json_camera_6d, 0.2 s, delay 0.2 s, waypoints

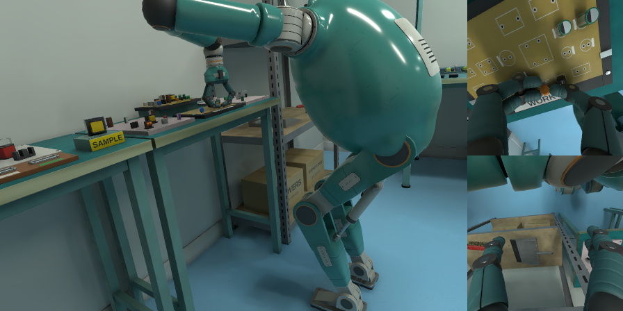R 356 -520 1245, 12 95 30, -61 31 -73, 126, tips 0 -75 146, 12 74 147, -12 74 147. L -47 -175 1049, 12 95 30, 86 -25 44, 11, tips 0 15 130, 12 -13 131, -12 -13 131. Base. Camera 949, -12 -95 -29
{"right": {"position": [0.356, -0.520, 1.245], "rotation": [0.780, 0.099, -0.617, -0.614, 0.308, -0.727], "gripper": 0.126, "thumb": [0.000, -0.075, 0.146], "index": [0.012, 0.074, 0.147], "middle": [-0.012, 0.074, 0.147]}, "left": {"position": [-0.047, -0.175, 1.049], "rotation": [-0.488, -0.203, 0.849, 0.864, -0.249, 0.437], "gripper": 0.011, "thumb": [0.000, 0.015, 0.130], "index": [0.012, -0.013, 0.131], "middle": [-0.012, -0.013, 0.131]}, "base": [0.000, 0.000, 0.000]}

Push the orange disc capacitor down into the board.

{"right": {"position": [0.356, -0.520, 1.245], "rotation": [0.780, 0.092, -0.619, -0.614, 0.303, -0.729], "gripper": 0.126, "thumb": [0.000, -0.075, 0.146], "index": [0.012, 0.074, 0.147], "middle": [-0.012, 0.074, 0.147]}, "left": {"position": [-0.047, -0.175, 1.049], "rotation": [-0.488, -0.203, 0.849, 0.864, -0.249, 0.437], "gripper": 0.009, "thumb": [0.000, 0.018, 0.130], "index": [0.012, -0.008, 0.131], "middle": [-0.012, -0.008, 0.131]}, "base": [0.000, 0.000, 0.000]}
